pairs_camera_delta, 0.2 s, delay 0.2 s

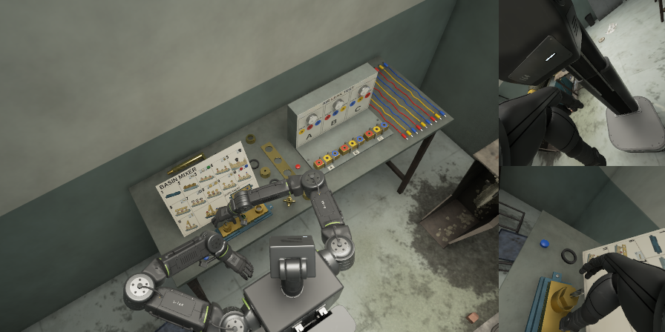R -106 255 1728, 8 52 85, -99 11 2, 70, tips 12 -2 105, 20 80 105, 5 80 105, -8 34 56, -18 33 49. L -45 403 1489, 8 51 86, -85 -41 32, 78, tips 12 7 104, 18 -82 106, 4 -85 105, -10 -85 102, -24 -85 87. Base. Camera 1692, -8 -52 -85

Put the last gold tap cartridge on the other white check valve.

R: position x=+30 y=-30 z=-29 rotation rx=-1.2 ry=-7.9 rz=-13.0 grip=+1 thumb thumb_x=+0 thumb_y=-1 thumb_z=+0 index index_x=+0 index_y=+0 index_z=+0 middle middle_x=+0 middle_y=+1 middle_z=+0 ring ring_x=+0 ring_y=+0 ring_z=+0 little little_x=+0 little_y=+0 little_z=+0 | L: position x=+0 y=+0 z=+0 rotation rx=+0.0 ry=-0.1 rz=+0.0 grip=-1 thumb thumb_x=+0 thumb_y=+0 thumb_z=+0 index index_x=+0 index_y=-3 index_z=-1 middle middle_x=+0 middle_y=+0 middle_z=+0 ring ring_x=+0 ring_y=+0 ring_z=+0 little little_x=+0 little_y=+0 little_z=+0
